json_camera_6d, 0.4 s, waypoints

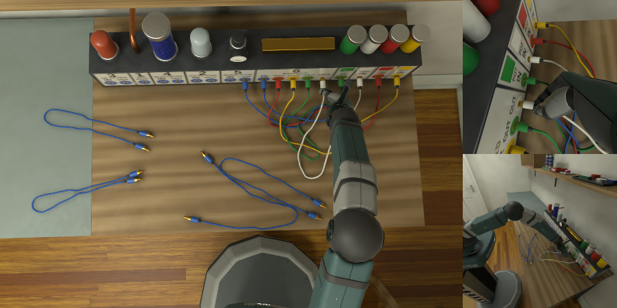R 278 -187 1263, -45 -57 69, 75 17 64, 0, tips 11 41 124, 16 57 127, 6 44 72. Base. Camera 1276, 1 -13 -99
{"arm": {"position": [0.278, -0.187, 1.263], "rotation": [0.480, -0.804, -0.350, 0.751, 0.170, 0.638], "gripper": 0.000, "thumb": [0.011, 0.041, 0.124], "index": [0.016, 0.057, 0.127], "middle": [0.006, 0.044, 0.072]}, "base": [0.000, 0.000, 0.000]}

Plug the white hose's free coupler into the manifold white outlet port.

{"arm": {"position": [0.274, -0.209, 1.260], "rotation": [0.476, -0.804, -0.357, 0.752, 0.161, 0.640], "gripper": 0.001, "thumb": [0.017, 0.054, 0.119], "index": [0.019, 0.038, 0.119], "middle": [0.006, 0.044, 0.067]}, "base": [0.000, 0.000, 0.001]}
